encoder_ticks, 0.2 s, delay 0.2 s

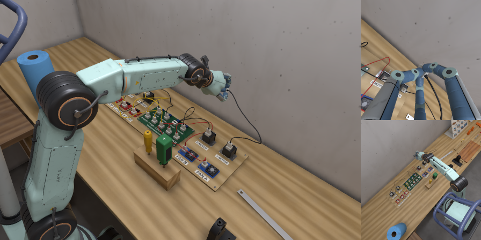R joints 8 7 86 6 26 62, 648 -81 1139, 77 -8 -64, 15 -94 30, 5, tips 0 -2 144, 14 4 145, -14 5 144. Torso joints 153. Base. Camera -23 -457 1679, 55 48 -69, 69 -72 4
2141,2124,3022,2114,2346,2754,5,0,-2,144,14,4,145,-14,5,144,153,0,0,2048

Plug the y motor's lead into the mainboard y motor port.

2064,2116,3031,2045,2365,2660,0,0,2,141,-11,-2,130,10,-1,130,153,0,0,2048
